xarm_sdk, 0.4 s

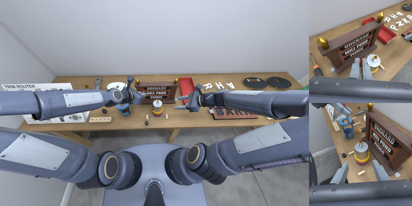R 373 -165 217, 33 71 -62, 91 -42 0, 60. L 429 41 246, 57 -52 -64, -68 -74 0, 5. Base. Head -3 56. Camera 42 -4 728, 55 -3 -83, -6 -100 0
right.set_servo_cartesian([373.5, -165.3, 217.3, 179.7, -51.9, 65.3])
right.set_gripper_position(461)
left.set_servo_cartesian([429.5, 41.1, 245.7, 179.9, -50.2, -42.5])
left.set_gripper_position(39)
base.move(0.0, 0.0, 0.0)
head.move(-3.2, 56.3)

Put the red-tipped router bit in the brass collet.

right.set_servo_cartesian([373.8, -165.7, 217.1, 179.7, -51.9, 65.3])
left.set_servo_cartesian([436.6, -44.0, 229.2, 180.2, -50.2, -50.6])
left.set_gripper_position(0)
base.move(0.0, 0.1, 0.0)
